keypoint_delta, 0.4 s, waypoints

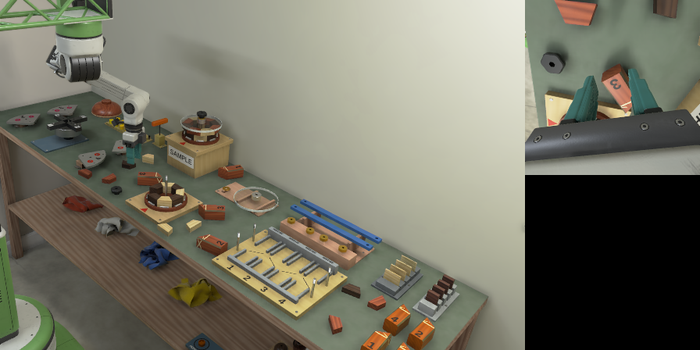R -414 1020 1933, 0 100 0, 27 0 96, 44. Base. Camera 1126, 5 48 88, 100 -10 0

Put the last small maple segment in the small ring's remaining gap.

R522509661500500501500499501 B500500500
